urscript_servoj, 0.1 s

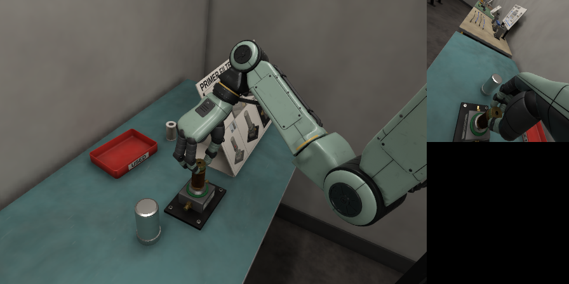R joints 43 6 105 40 -108 -78, 448 -173 148, 1 0 -100, 65 76 1, 20, tips 21 36 148, 33 75 150, 8 76 149, -13 52 68. Torso joints 825. Camera 326 337 636, 14 -77 -63, -96 -25 9
servoj([0.7480, 0.1023, 1.8392, 0.6897, -1.8804, -1.3701])
rq_move(210)
set_thumb([0.021, 0.036, 0.148])
set_index([0.033, 0.075, 0.150])
set_middle([0.008, 0.076, 0.149])
set_ring([-0.013, 0.052, 0.068])
set_torso([0.825])

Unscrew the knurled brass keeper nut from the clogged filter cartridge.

servoj([0.7423, 0.1060, 1.8353, 0.6845, -1.8818, -1.3596])
rq_move(243)
set_thumb([0.022, 0.063, 0.138])
set_index([0.029, 0.061, 0.145])
set_middle([0.007, 0.063, 0.143])
